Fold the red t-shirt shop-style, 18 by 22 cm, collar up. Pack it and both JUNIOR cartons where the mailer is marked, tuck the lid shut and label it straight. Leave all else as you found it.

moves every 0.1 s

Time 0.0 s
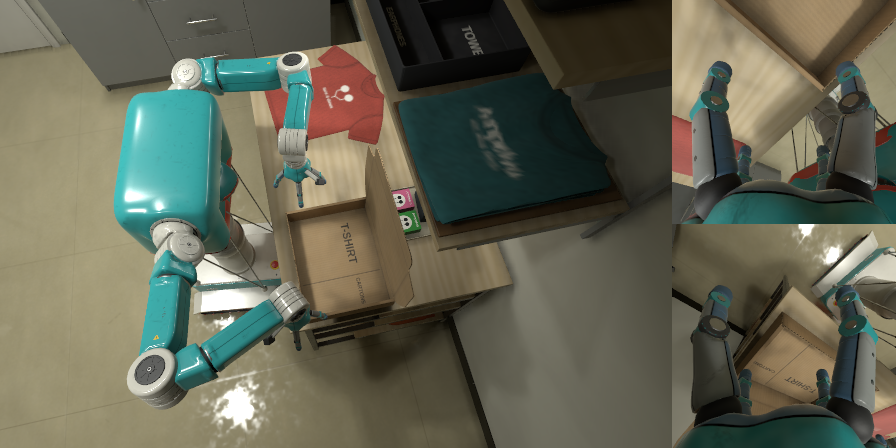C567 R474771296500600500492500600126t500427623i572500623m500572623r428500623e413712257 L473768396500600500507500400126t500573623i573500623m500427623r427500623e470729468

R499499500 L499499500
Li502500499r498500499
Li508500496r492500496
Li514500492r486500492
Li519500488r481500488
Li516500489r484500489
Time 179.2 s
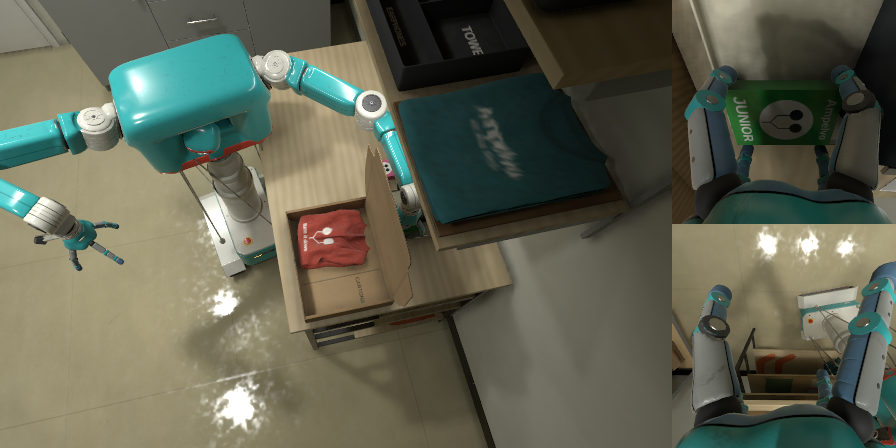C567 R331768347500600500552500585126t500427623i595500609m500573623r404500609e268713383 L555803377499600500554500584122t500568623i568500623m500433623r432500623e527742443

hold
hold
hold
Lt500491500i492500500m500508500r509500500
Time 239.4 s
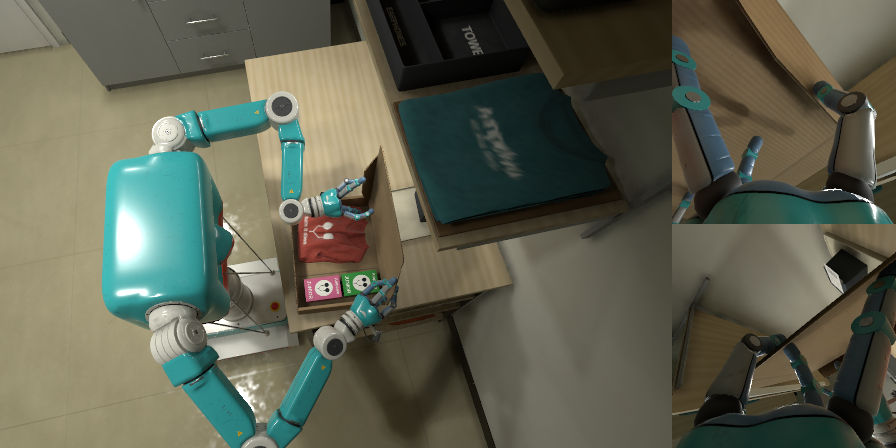C567 R537753313576500565435500576001t500495622i599500606m500509622r399500604e455766220 L521753378597500523477500597083t500548625i598500606m500452623r402500606e463731435

L496499514500502500500
L496500514500503500500
L497498513500503500500
L497498512500503500500
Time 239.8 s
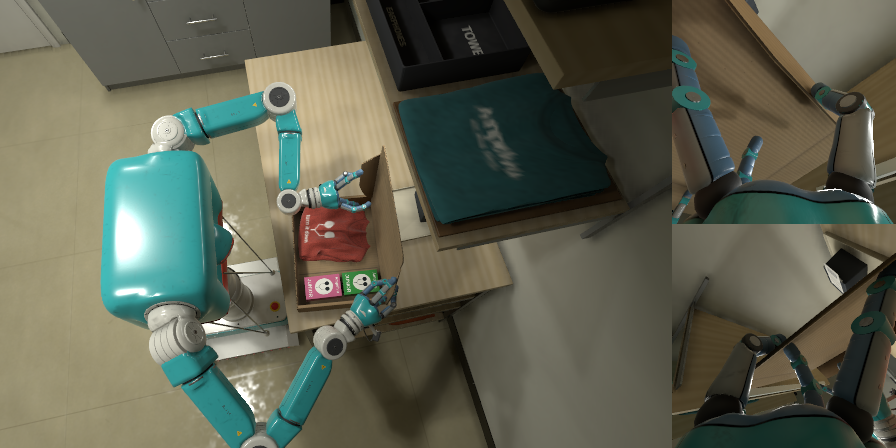C567 R537753313576500565435500576001t500495622i599500606m500509622r399500604e454766220 L520753384598500519481500598081t500546625i598500606m500452623r402500606e460730442

L498498510500504500500
L500499508500504500500
L502499507500505500500t500498500
L503499506500505500500t500497501
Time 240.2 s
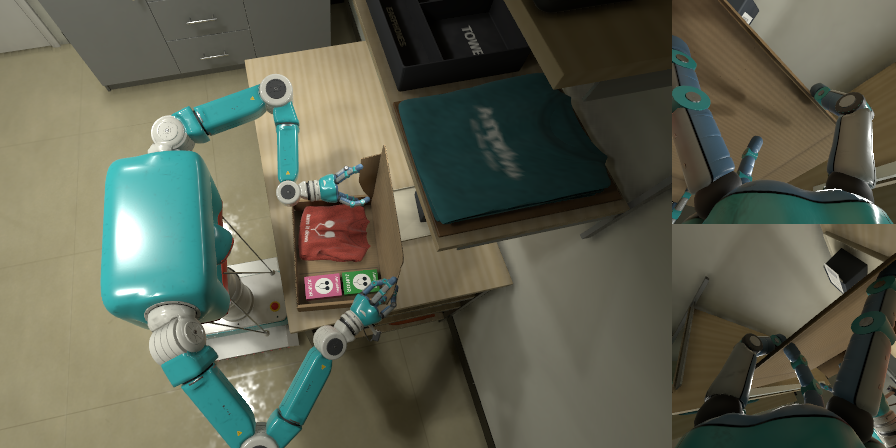C567 R537753313576500565435500576001t500495622i599500606m500509622r399500604e454766220 L520753387599500514486500599080t500545625i598500606m500452623r402500606e458729449

L504498505500504500500
L504498503500504500500t500497501
L503498502500503500500t500497501
L502499501
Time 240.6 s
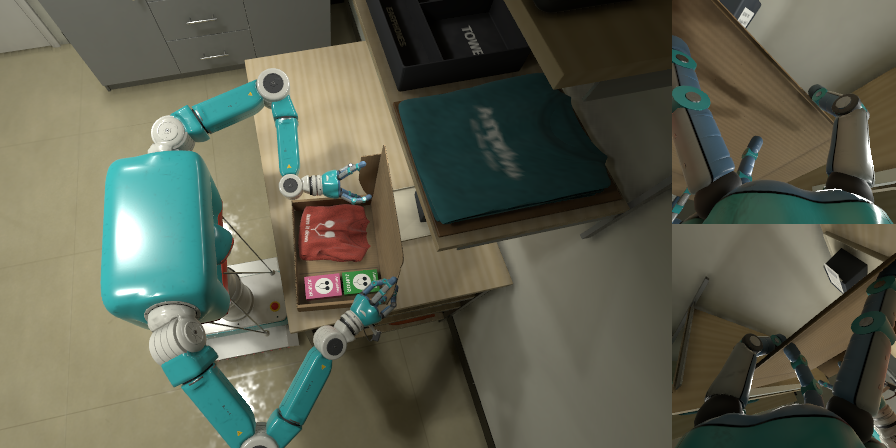C567 R537753313576500565435500576001t500495622i599500606m500509622r399500604e454766220 L522753389600500508492500600078t500543626i598500606m500452623r402500606e456728452

Lt500498501
Lt500497501
Lt500497501
Lt500497501
hold
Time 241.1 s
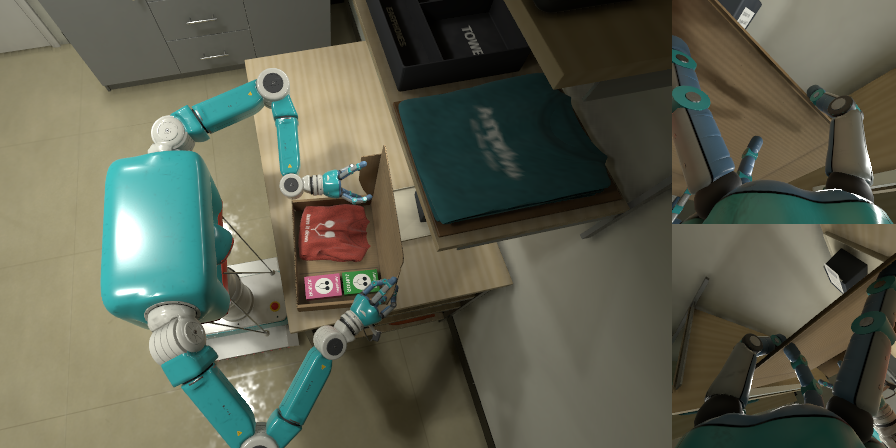C567 R537753313576500565435500576001t500495622i599500606m500509622r399500604e454766220 L523753389600500507493500600076t500542627i598500606m500452623r402500606e456728453

hold
Lt500491497m500508500
Lm500508502
Lt500489496m500505502
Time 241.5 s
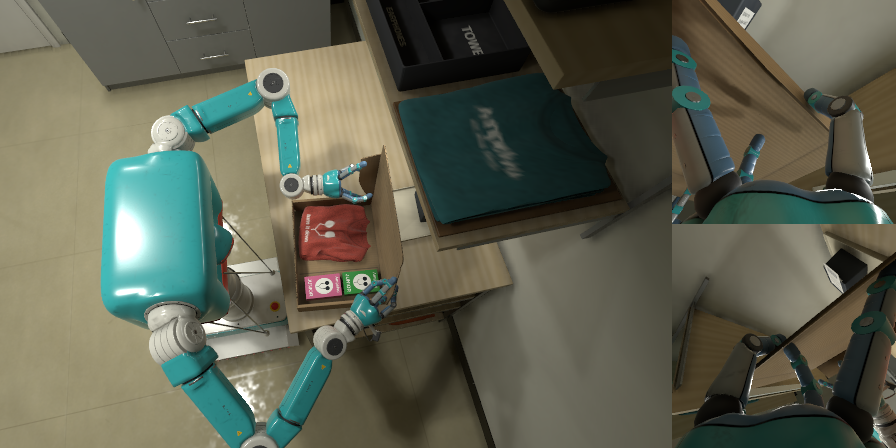C567 R537753313576500565435500576001t500495622i599500606m500509622r399500604e454766220 L523753389600500508492500600066t500537626i598500606m500457624r402500606e456728453

Lt500487500m500505502
Lt500489502m500506502
Lt500491502
Lm500507501
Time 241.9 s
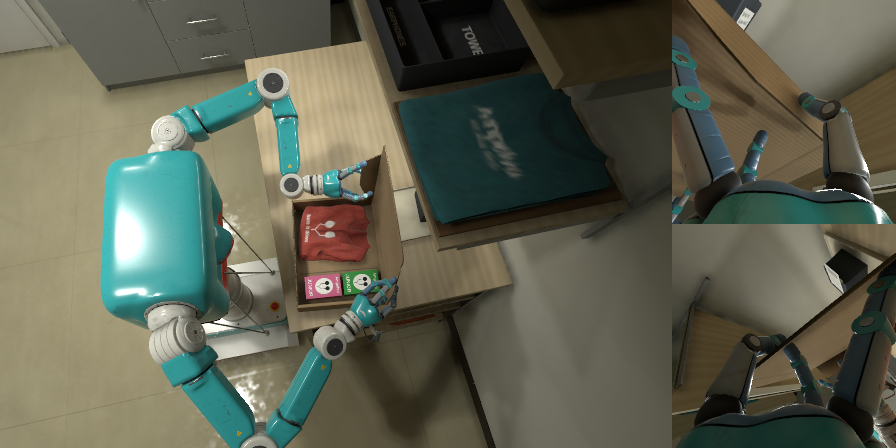C567 R537753313576500565435500576001t500495622i599500606m500509622r399500604e454766220 L523753389600500508492500600055t500530628i598500606m500462626r402500606e456728453

Lm500508500
Lm500509500
Lm500509500
Lm500509500
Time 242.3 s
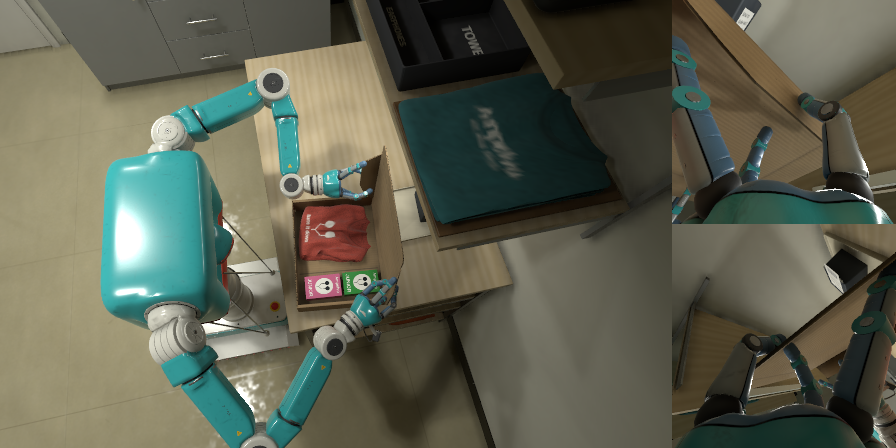C567 R537753313576500565435500576001t500495622i599500606m500509622r399500604e454766220 L523753389600500508492500600044t500530628i598500606m500472626r402500606e456728453

Lm500509499
L499498499500501500500m500510498
L499498501m500510498
L498498503m500510498
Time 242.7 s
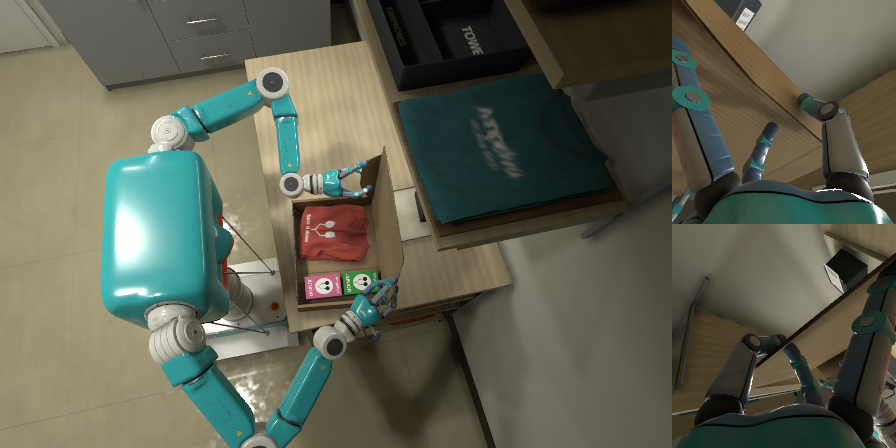C567 R537753313576500565435500576001t500495622i599500606m500509622r399500604e454766220 L523753390600500507493500600035t500529628i598500606m500481625r402500606e455728453

L498498507500501500500m500509498
L497498510t500494499m500510497
L497498511500502500500t500493500m500510497
L497499511t500493500m500509497
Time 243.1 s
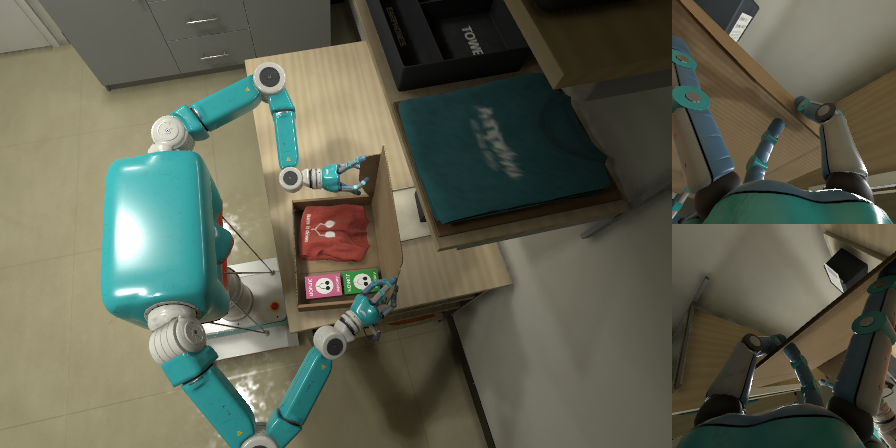C567 R537753313576500565435500576001t500495622i599500606m500509622r399500604e454766220 L522753393600500505495500600020t500525628i598500606m500492622r402500606e453727457

L497499511t500493500
L497498511500501499500t500493499
L498498509t500494499
L498499506500501500500m500501499
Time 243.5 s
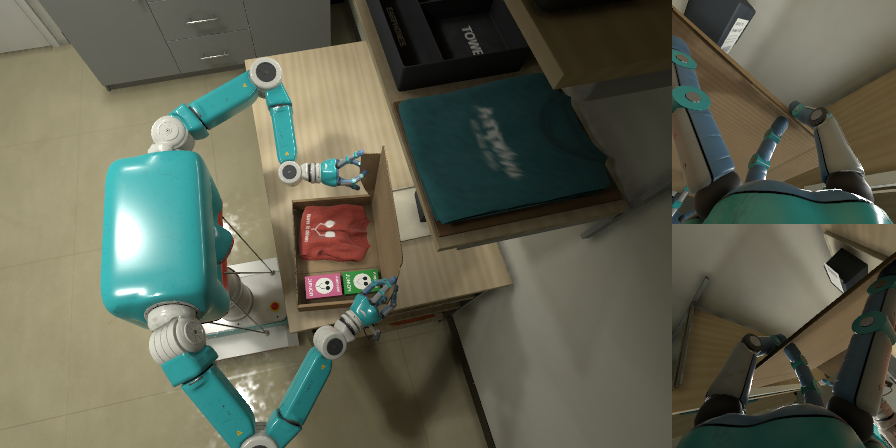C567 R537753313576500565435500576001t500495622i599500606m500509622r399500604e454766220 L522753398600500504496500600006t500517627i598500606m500498620r402500606e450727462

L499499503
hold
hold
hold
Lt500476485m500505495
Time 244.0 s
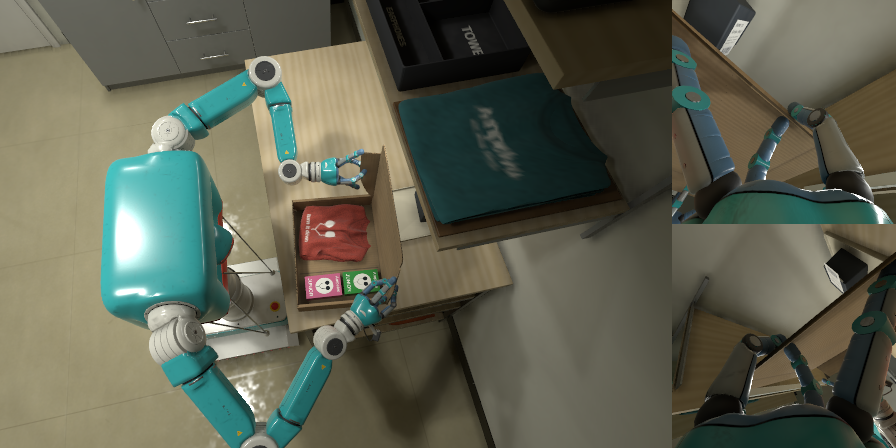C567 R537753313576500565435500576001t500495622i599500606m500509622r399500604e454766220 L522753399600500503497500600003t500515627i598500606m500498619r402500606e449727463

Lt500478487
Lt500476484m500506495
Lt500478482m500511492
Lt500478482
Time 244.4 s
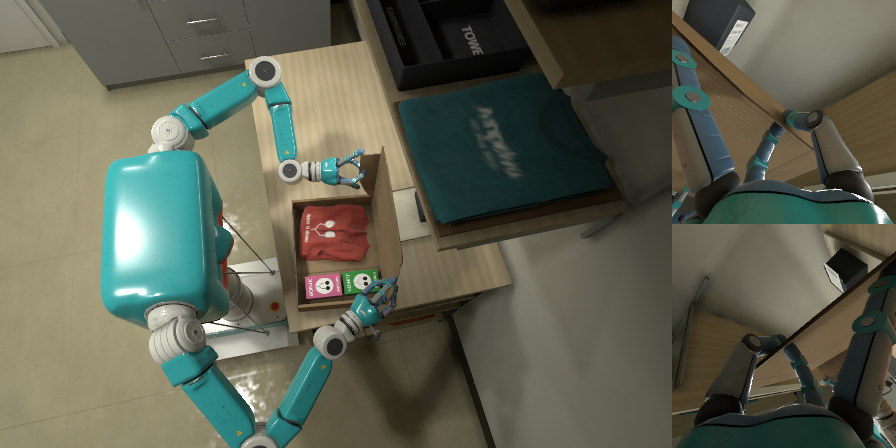C567 R537753313576500565435500576001t500495622i599500606m500509622r399500604e454766220 L522753399600500503497500600000t500506622i598500606m500496619r402500606e449727463

Lt500478482
Lt500478482
Lt500479482
hold
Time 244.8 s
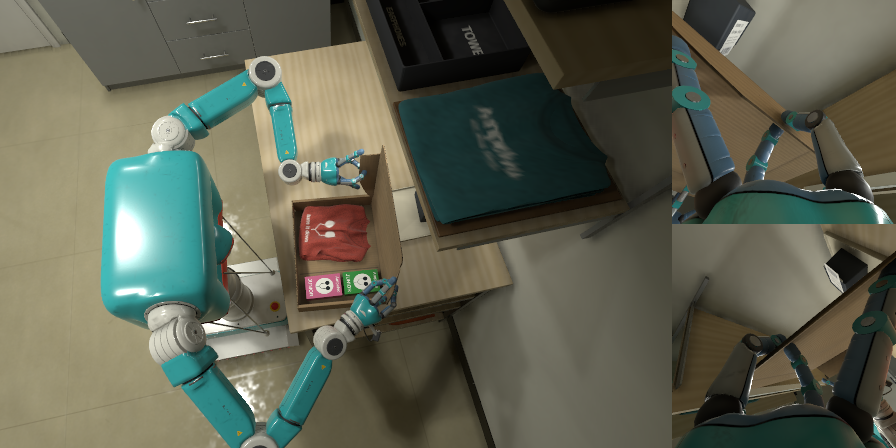C567 R537753313576500565435500576001t500495622i599500606m500509622r399500604e454766220 L522753399600500503497500600000t500505621i598500606m500495619r402500606e449727462

hold
Rt500507495m500502500
Rt500495500m500503500
hold
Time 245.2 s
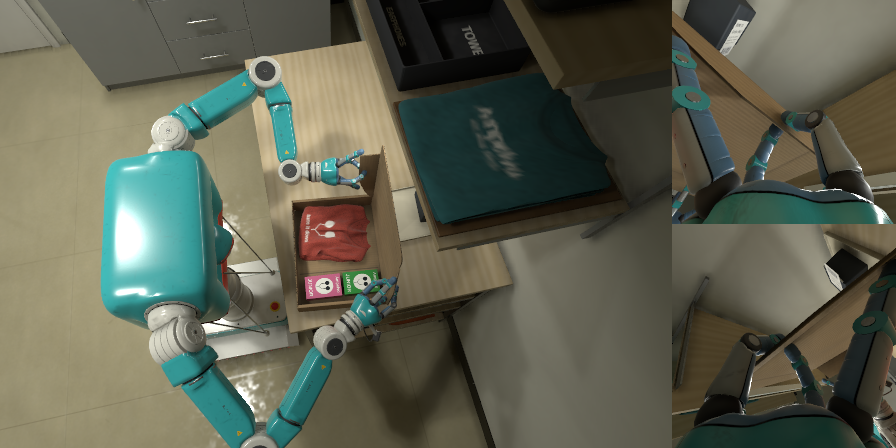C567 R537753313576500565435500576002t500494622i599500605m500510621r399500604e454766220 L522753399600500503497500600000t500505621i598500606m500494619r402500606e449727462

Rt500495500m500504500
Rt500496499
Rt500499499
Rt500503499m500504500
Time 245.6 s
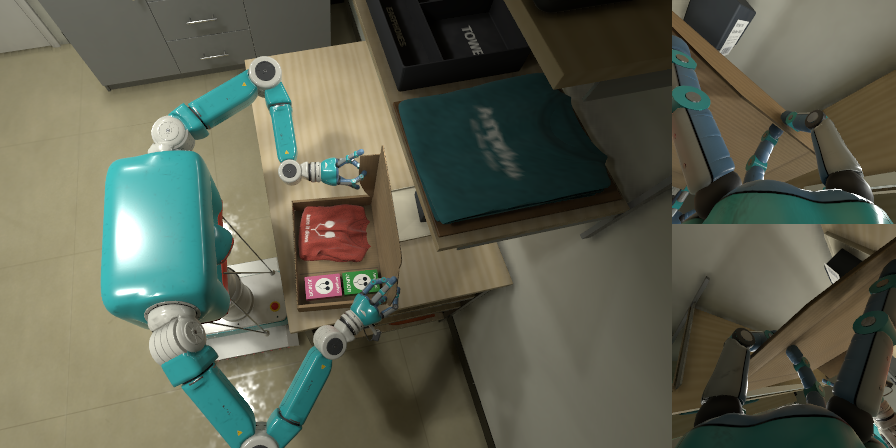C567 R537753313576500564436500576011t500488621i600500605m500513621r399500604e455766220 L522753399600500503497500600000t500504621i598500606m500494619r402500606e449727462

Rt500504500m500504500
Rt500505500
Rt500504501m500504500
Rt500505500i503500497m500504499
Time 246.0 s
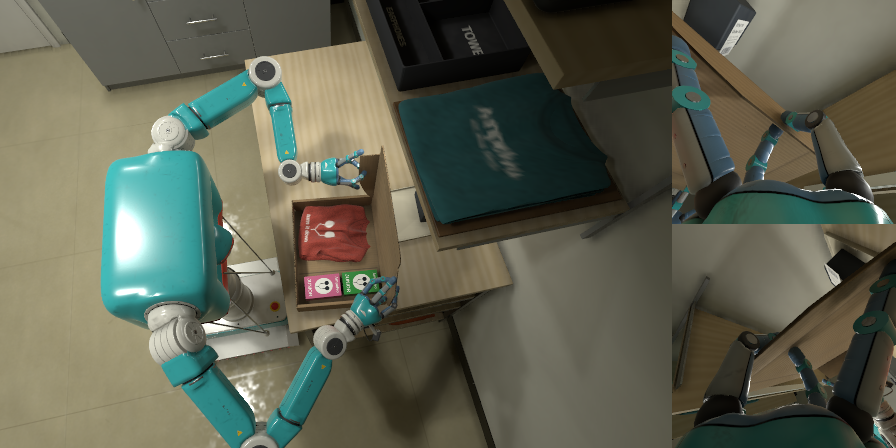C567 R537753313577500564436500577011t500492622i600500605m500517621r399500604e455766220 L522753398600500503497500600000t500504621i598500606m500494619r402500606e449727462

hold
Rt500503499m500504500
Rt500500499i501500499m500505501
Rt500496500m500505501
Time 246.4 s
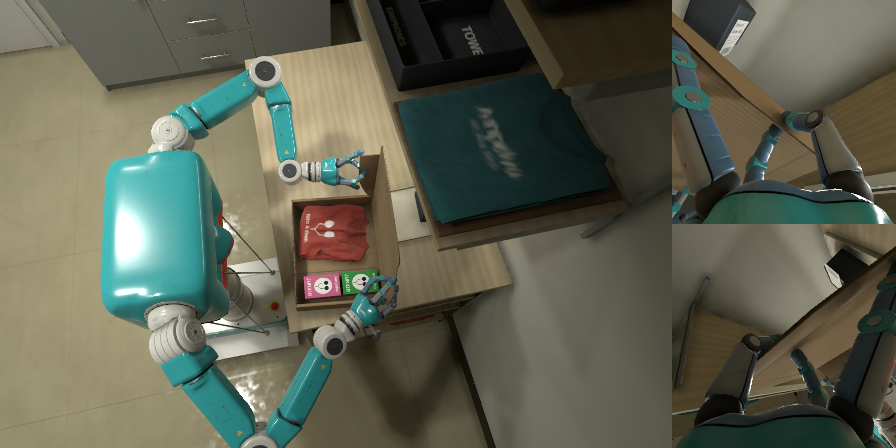C567 R537753313576500564436500576014t500494622i602500603m500521621r399500604e455766220 L522753399600500503497500600000t500504621i598500606m500494619r402500606e449727462

Rt500495500m500505501
Rt500495500m500505501
Rt500497501m500506501
Rm500507501
